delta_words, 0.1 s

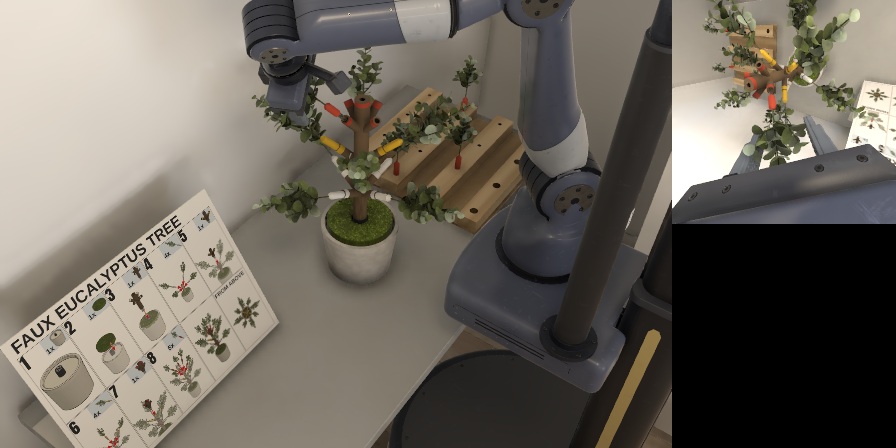R -51 713 986, 15 85 51, -19 53 -83, 57. Base. Camera 1173, 0 71 71, 100 1 0

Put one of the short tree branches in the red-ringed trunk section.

R right 2 down 3 away 1 close 10 B500500500
